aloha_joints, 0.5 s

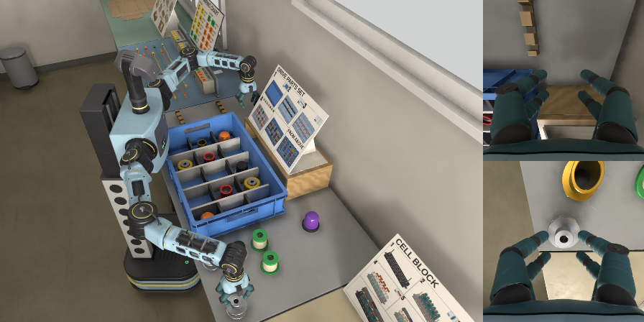R joints 109 78 -115 61 96 -86 -41, 433 -622 97, 0 0 -100, 92 39 0, 41, tips 18 -29 131, 19 29 131, -19 29 131, -19 -29 131. L joints 108 70 -103 95 -83 93 48, 476 382 151, 0 0 -100, 92 39 0, 47, tips 19 32 131, 19 -32 131, -19 -31 131, -19 32 130. Torso joints 631. Base. Camera 475 -1175 1241, -2 72 -69, 100 1 -1
[1.892, 1.216, -1.804, 1.655, -1.455, 1.631, 0.831, 0.42, 0.019, 0.032, 0.131, 0.019, -0.032, 0.131, -0.019, -0.031, 0.131, -0.019, 0.032, 0.130, 1.903, 1.362, -2.008, 1.060, 1.681, -1.505, -0.717, 0.37, 0.018, -0.029, 0.131, 0.019, 0.029, 0.131, -0.019, 0.029, 0.131, -0.019, -0.029, 0.131, 0.631, 0.000, 0.000, 0.000]

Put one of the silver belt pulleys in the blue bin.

[1.891, 1.216, -1.804, 1.656, -1.456, 1.630, 0.832, 0.42, 0.019, 0.032, 0.131, 0.019, -0.031, 0.131, -0.019, -0.032, 0.131, -0.019, 0.031, 0.131, 1.867, 1.338, -2.012, 1.014, 1.706, -1.475, -0.743, 0.37, 0.018, -0.028, 0.131, 0.019, 0.029, 0.131, -0.019, 0.029, 0.131, -0.019, -0.029, 0.131, 0.631, 0.000, 0.000, 0.000]
